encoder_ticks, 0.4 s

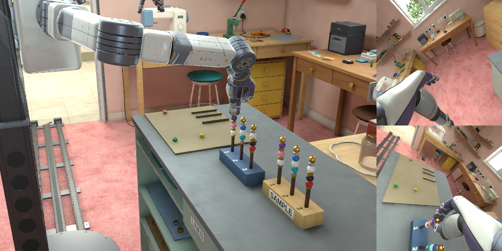R joints 82 78 -92 88 120 -56 -59, 520 -417 172, 1 0 -100, 54 84 1, 8, tips 15 36 124, 24 58 126, 6 60 125, -10 40 65, -21 39 58. L joints 80 73 -51 117 69 -96 52, 500 375 385, 0 0 -100, -96 -29 0, 96, tips 15 12 123, 21 -106 124, 4 -106 125, -13 -107 122, -28 -104 102. Torso joints 759. Base. Camera -22 -1452 591, 33 87 -37, 93 -36 0
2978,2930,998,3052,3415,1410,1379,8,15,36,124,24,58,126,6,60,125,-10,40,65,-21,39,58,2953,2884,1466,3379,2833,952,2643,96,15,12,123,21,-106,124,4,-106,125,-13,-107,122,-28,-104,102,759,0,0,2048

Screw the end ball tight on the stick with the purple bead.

2978,2929,999,3050,3416,1409,1378,0,16,52,119,22,49,123,5,52,122,-10,40,60,-20,40,54,2953,2884,1466,3379,2833,952,2643,96,15,12,123,21,-106,124,4,-106,125,-13,-107,122,-28,-104,102,759,0,0,2048
